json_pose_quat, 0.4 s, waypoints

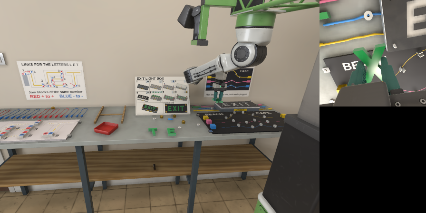R 822 -134 114, 0 0 -100, 0 -100 0, 31. Base. Camera -400 468 537, 93 -11 -36, -11 -99 2
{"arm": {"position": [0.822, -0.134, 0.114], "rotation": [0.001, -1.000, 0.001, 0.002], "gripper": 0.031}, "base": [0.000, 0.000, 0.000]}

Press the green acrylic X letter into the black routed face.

{"arm": {"rotation": [-0.001, -1.000, -0.002, -0.002], "gripper": 0.000}, "base": [0.033, -0.102, -0.002]}
